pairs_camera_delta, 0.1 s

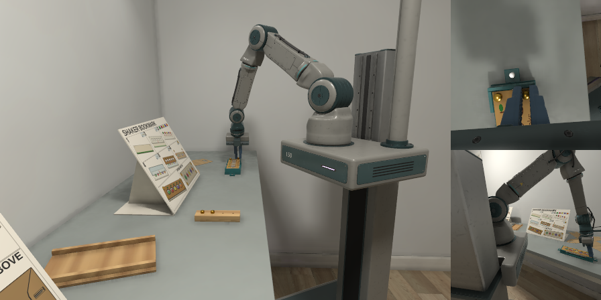R 65 30 1424, 6 88 47, 99 0 -11, 9. Base. Camera 362, -3 -98 -20

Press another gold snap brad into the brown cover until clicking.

position x=+0 y=+7 z=+2 grip=-9 | base forward=+0 left=+0 turn_left=+0.0
